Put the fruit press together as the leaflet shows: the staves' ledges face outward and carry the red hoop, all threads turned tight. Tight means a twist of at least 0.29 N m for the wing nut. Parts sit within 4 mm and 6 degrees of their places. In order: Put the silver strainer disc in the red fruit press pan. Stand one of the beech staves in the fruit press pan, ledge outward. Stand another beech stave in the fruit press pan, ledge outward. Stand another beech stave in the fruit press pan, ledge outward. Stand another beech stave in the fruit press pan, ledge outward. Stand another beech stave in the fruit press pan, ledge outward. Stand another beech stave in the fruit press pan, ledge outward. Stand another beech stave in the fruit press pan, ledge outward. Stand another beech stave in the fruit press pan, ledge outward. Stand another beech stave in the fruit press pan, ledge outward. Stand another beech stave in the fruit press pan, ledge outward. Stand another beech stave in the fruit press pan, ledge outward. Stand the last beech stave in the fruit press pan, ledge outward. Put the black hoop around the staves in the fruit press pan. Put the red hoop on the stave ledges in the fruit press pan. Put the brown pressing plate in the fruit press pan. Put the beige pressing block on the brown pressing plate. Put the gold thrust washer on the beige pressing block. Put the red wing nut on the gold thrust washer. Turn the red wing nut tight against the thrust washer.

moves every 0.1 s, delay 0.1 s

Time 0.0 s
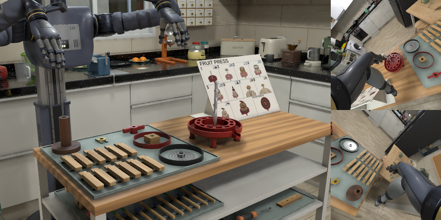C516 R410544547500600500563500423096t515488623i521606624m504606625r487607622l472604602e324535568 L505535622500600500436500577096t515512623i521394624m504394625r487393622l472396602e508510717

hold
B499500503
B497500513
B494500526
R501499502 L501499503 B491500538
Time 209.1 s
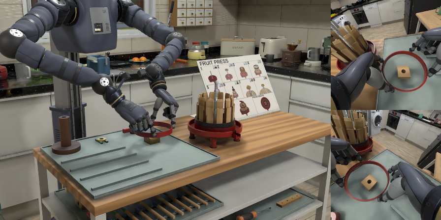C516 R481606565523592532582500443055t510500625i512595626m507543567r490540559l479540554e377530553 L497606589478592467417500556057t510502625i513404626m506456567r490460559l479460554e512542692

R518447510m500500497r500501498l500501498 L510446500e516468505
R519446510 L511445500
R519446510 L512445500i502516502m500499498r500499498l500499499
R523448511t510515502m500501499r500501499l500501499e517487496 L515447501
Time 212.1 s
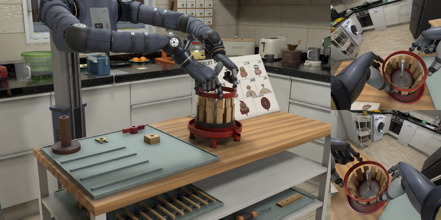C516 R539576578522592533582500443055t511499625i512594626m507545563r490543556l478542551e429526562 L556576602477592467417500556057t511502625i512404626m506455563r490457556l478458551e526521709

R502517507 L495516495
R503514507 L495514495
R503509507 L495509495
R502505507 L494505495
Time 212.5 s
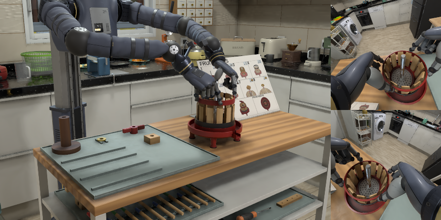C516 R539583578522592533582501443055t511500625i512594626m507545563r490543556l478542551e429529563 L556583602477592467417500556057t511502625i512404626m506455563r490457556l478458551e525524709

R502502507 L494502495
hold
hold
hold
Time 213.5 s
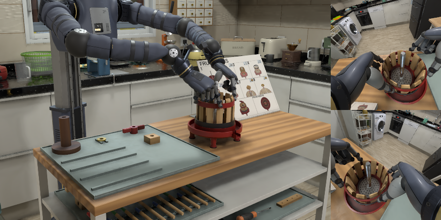C516 R539584578522591534583500444059t511497625i511597626m507545563r490543556l478542551e428530563 L555584602477591466417500556061t511504625i511401625m506455563r490457556l478458551e525525709

R496485494t503494498i502507498m500499506r501497503l501497503 L504485506t503505499i502495499m500501506r501503503l501502505
R496477494t503494499i502506499m500498507r500498506l500499504 L504476506t503504499m500500507r500501505l500502503
R492473493499498500500i502504499m500499507r500499504l501499503 L503473505t502503499i502497499m500500506r500501503l501502505
R484476489498495500500t501497499m500500505r500500503l501499506 L504475506499500501500m500500505r500499505l500500503
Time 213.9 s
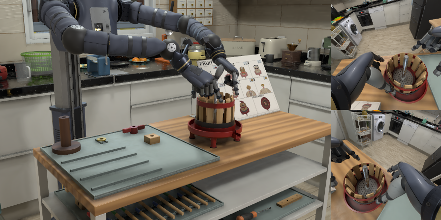C516 R537578576523591534582500443066t513491624i514602625m507544568r490540559l478540553e426527561 L557578604477591466417500556069t514510624i513396624m506456568r490459559l478460554e526522712

R472484481497491500500t501498500r500500502 L506482508m500500504r500501505l500500503
R462492474496488500500i500501500m500501502r500500502 L509490509498499501500t501501500i501497499r500501505l500500502
R455497470495486500500r500500502e455489483 L510495509
R451500471495484500500r500500502 L510497510498499502500l501500501
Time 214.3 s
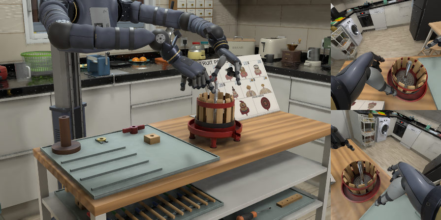C516 R526571568519593531589498454072t515488623i515605624m507544573r490540563l479539559e415523555 L560570608476590464417500556070t514512623i515398625m506456573r490460565l478460558e528519716

R448500476495484500500r500500502 L510498511497499502500l501500501e501499511
R445501483495484500500r500500502 L510498511497499501500
R444500488494484500500 L509497511498499501500
R442500491494484500500 L509498511498499502500
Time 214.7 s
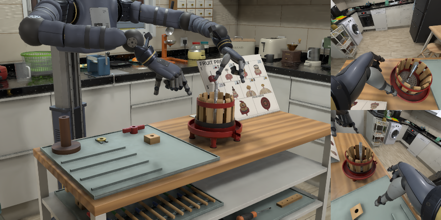C516 R503571557512595527597494476071t515488623i515604624m507544574r490540565l479539559e394519550 L564569612475588460416500555071t515512623i515397625m506456574r490460566l479461559e528519720

R442500492495484501500 L509498509498499501500
R442501492495484501500 L509498509498499501500
R441501493495483501500 L509498509498499501500
R441501494495483500500 L509498510498499501500
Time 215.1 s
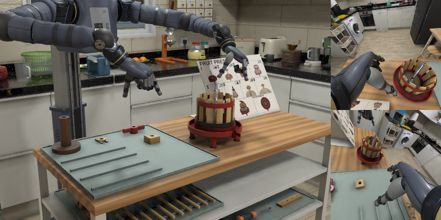C516 R477571553506598520600493500071t515488623i515604624m507544574r490540566l479539559e372515551 L568568616473587458415500553071t515512623i515397625m506456574r490460566l479461559e528519723

R442501497495484500500 L509498510497499501500
R442500501495484501500 L509498509497500502500
R441500505494484501500 L508498508
R441501509494484500500 L508498508499499501500
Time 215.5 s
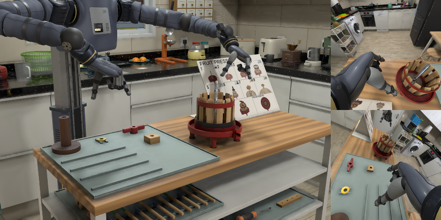C516 R452571552503599513597494525071t515488623i515604624m507544574r490540566l479539559e353508557 L572567620472584454415500553071t515512623i515397625m506456574r490460566l479461559e528521726

R441502510495484501500 L507498508498499501500
R442502510495484501500e467480525 L507498508498499501500
R448504510496485501500e471486524 L507499507498499501500
R456508509497488501500 L505499506
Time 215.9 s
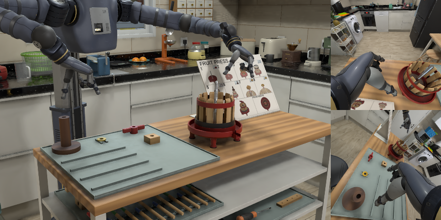C516 R426572556501600504588498547071t515488623i515604624m507544574r490540566l479539559e338497567 L575566623471583452414500552071t515512623i515397625m506456574r490460566l479461559e528521728

R471516505498492501500 L503500503
R486523502499496501500 L502500501
R496523500
R499518499
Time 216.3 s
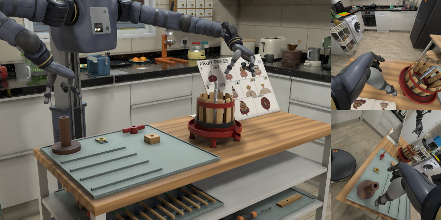C516 R413578558500600500581500558071t515488623i515604624m507544574r490540566l479539559e332495572 L577566625471582451414500551071t515512623i515397625m506456574r490460566l479461559e528522729

R500510500500500500500
R500503501
hold
hold
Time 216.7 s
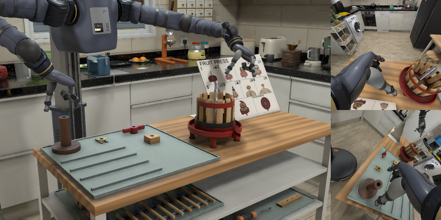C516 R413583558500600500581500558071t515488623i515604624m507544574r490540566l479539559e334496571 L577566624471582451414500551071t515512623i515397625m506456574r490460566l479461559e528522729

hold
hold
Ri501502499
R500500500i503502500m499500510
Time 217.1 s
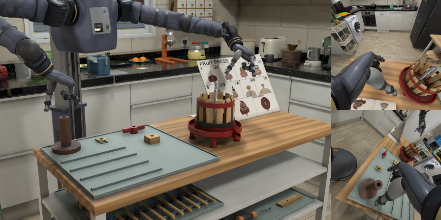C516 R413583558500600500581500558071t515488623i515604624m507544574r490540566l479539559e334496571 L577566624471582451414500551071t515512623i515397625m506456574r490460566l479461559e528522729

Ri505502500m498508530
Ri507503500m499536547
Ri506501500m500558540
Rm501547521
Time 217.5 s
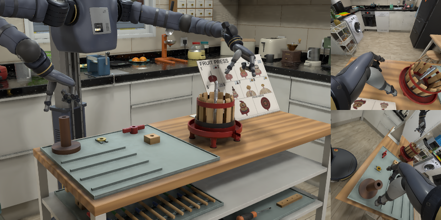C516 R413583558500600500581500558076t515488623i520606624m505552605r490540566l479539559e334496571 L577566625471582451414500551071t515512623i515397625m506456574r490460566l479461559e528522729

Rm502528503
Rm501513499
hold
Rt500502501i500499500m500500501
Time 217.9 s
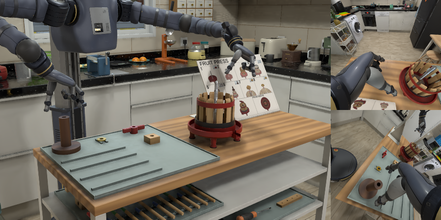C516 R413583558500600500581500558096t515488623i524606624m506602625r490540566l479539559e334496571 L577566624471582451414500551071t515512623i515397625m506456574r490460566l479461559e528522729

R500501500t500514501i500491501m500488500
R499503500t500516501i500487501
R499505500t500513501m500489500
R500506500i500491499m500488500
